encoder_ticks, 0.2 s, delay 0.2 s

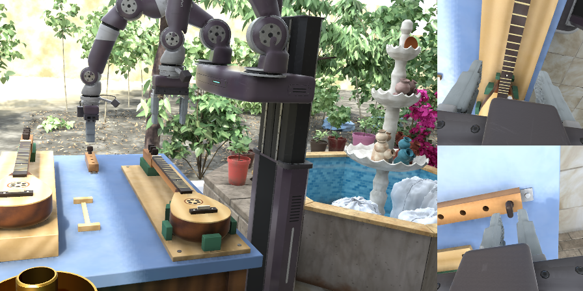R joints 16 58 24 77 0 20 -14, 471 -306 87, 0 0 -100, -4 -100 0, 21. L joints -19 17 30 125 0 8 -73, 306 104 231, 0 0 -100, -100 3 0, 70. Torso joints 881. Base. Camera 663 1275 445, -39 -89 -22, -92 39 8
2229,2712,2326,2920,2047,2279,1892,21,1832,2241,2391,3471,2046,2135,1222,70,881,0,0,2048

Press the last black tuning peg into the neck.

2228,2764,2325,2881,2047,2267,1893,21,1833,2242,2391,3471,2046,2135,1222,70,881,0,0,2048
